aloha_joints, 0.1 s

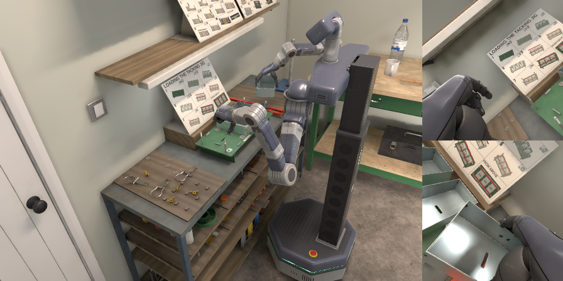R joints 71 96 -76 123 82 -68 36, 420 -194 205, -1 0 -100, 94 35 -1, 96, tips 15 -9 123, 21 109 121, 4 105 125, -12 105 122, -28 106 101. L joints 98 55 -23 111 97 -98 -19, 329 429 311, 46 -12 -88, -85 23 -48, 51, tips 15 -2 124, 14 -92 125, 6 -44 74, -10 -40 66, -21 -39 59. Torso joints 576. Base. Camera -330 1395 1038, 50 -66 -57, -83 -56 -7
[1.707, 0.961, -0.396, 1.946, 1.686, -1.712, -0.324, 0.53, 0.015, -0.002, 0.124, 0.014, -0.092, 0.125, 0.006, -0.044, 0.074, -0.010, -0.040, 0.066, -0.021, -0.039, 0.059, 1.240, 1.677, -1.322, 2.149, 1.436, -1.186, 0.626, 1.00, 0.015, -0.009, 0.123, 0.021, 0.109, 0.121, 0.004, 0.105, 0.125, -0.012, 0.105, 0.122, -0.028, 0.106, 0.101, 0.576, 0.000, 0.000, 0.000]

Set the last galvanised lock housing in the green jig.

[1.708, 0.961, -0.395, 1.945, 1.687, -1.712, -0.325, 0.53, 0.015, -0.001, 0.124, 0.014, -0.092, 0.125, 0.006, -0.044, 0.074, -0.010, -0.040, 0.066, -0.021, -0.039, 0.059, 1.095, 1.703, -1.318, 2.106, 1.479, -1.169, 0.585, 0.89, 0.010, 0.019, 0.125, 0.021, 0.090, 0.127, 0.004, 0.087, 0.125, -0.012, 0.095, 0.123, -0.028, 0.105, 0.101, 0.576, 0.000, 0.000, 0.000]
